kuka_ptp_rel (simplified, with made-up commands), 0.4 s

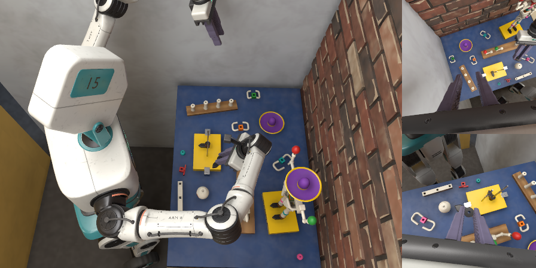R joints 109 28 -118 82 -42 75 -94, 451 -91 212, -31 33 -89, 73 69 -1, 20. L joints 135 30 -102 61 120 -98 1, 545 198 541, 29 -19 -94, -55 -84 0, 34. Torso joints 393. Base. Camera 177 -539 1474, 17 41 -90, 93 -37 1

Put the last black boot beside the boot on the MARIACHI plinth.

R: PTP_REL {A1 5.35, A2 0.25, A3 -0.08, A4 7.60, A5 1.16, A6 -9.47, A7 20.50}
R: GRIP(0.0)
L: PTP_REL {A1 -0.02, A2 0.05, A3 -0.01, A4 0.00, A5 0.00, A6 0.01, A7 -0.04}
